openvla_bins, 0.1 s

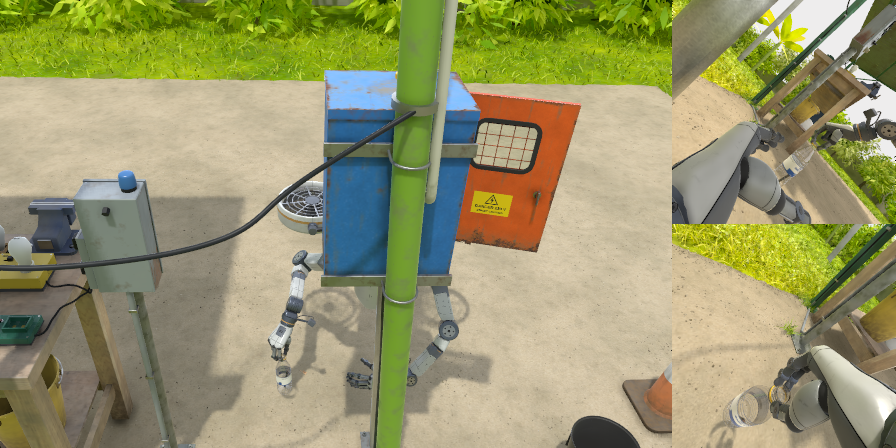R -219 538 2261, -3 83 56, -57 45 -69, 17, tips 15 29 124, 24 61 125, 6 63 126, -10 43 56, -22 42 51. L 85 591 2277, -85 -33 41, 51 -36 78, 96, tips 15 10 124, 21 -103 125, 4 -103 125, -12 -103 121, -28 -102 103. Camera 2029, 3 -82 -57

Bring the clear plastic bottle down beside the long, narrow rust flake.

128 127 125 129 116 119 7 128 128 128 128 128 128 128 128 128 128 128 128 128 128 128 126 127 127 128 128 128 255 128 128 128 128 128 128 128 128 128 128 128 128 128 128 128
